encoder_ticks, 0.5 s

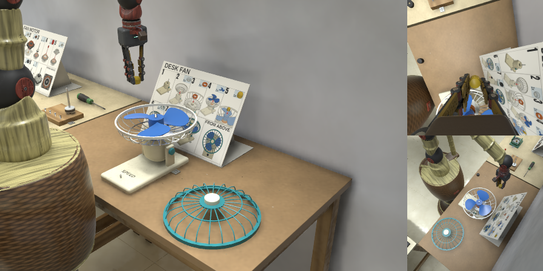R joints -28 6 29 96 1 47 -64, 502 251 262, 1 1 -100, 100 2 1, 28. Torso joints 252. Camera -146 -1129 779, 50 74 -45, 82 -57 0
1734,2118,2379,3142,2056,2587,1318,28,252

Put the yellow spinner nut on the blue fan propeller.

1840,2004,2356,3221,2051,2655,964,17,252
